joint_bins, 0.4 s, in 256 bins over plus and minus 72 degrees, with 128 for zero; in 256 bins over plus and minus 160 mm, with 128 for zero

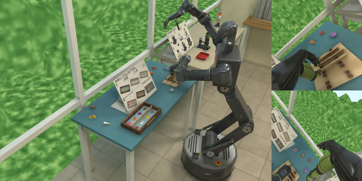R joints 130 42 -84 87 -88 98 -135, 484 -214 510, 0 0 -100, 100 0 0, 96, tips 15 -12 123, 21 106 124, 4 106 125, -13 107 122, -28 104 102. L joints 74 -7 -93 88 38 -80 80, 423 -185 80, -1 0 -100, -94 34 1, 17, tips 15 -31 125, 24 -62 126, 6 -63 126, -10 -40 66, -21 -39 60. Torso joints 440. Base. Camera 256 1972 1398, 20 -79 -57, -97 -24 0

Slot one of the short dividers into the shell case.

128 128 128 128 128 128 128 255 128 128 128 128 128 128 128 128 128 128 128 128 128 128 128 127 128 128 127 127 128 127 44 128 128 128 128 128 128 128 128 128 128 128 128 128 128 128 128 128 128 128
